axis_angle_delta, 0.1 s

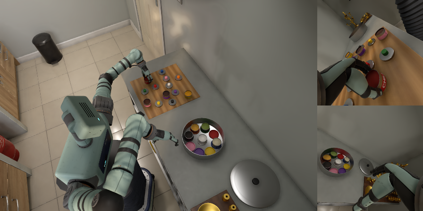R 404 21 367, 0 0 -100, 100 0 0, 81, tips 13 -10 103, 18 89 104, 3 90 105. L 207 671 40, 0 0 -100, -75 66 1, 46, tips 13 -9 104, 18 -67 105, 3 -67 105. Base. Camera 489 -365 1232, -12 55 -82, 99 8 -9

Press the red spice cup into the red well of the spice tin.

right position: 0.0 0.0 0.0; rotation: 0.73 -0.69 -0.01 0.1
left position: 0.1 0.0 1.9; gripper: 3.1; thumb: 0.0 -1.5 -0.2; index: 0.0 0.9 -0.1; middle: 0.0 0.6 -0.1
base: 0.0 0.0 0.0
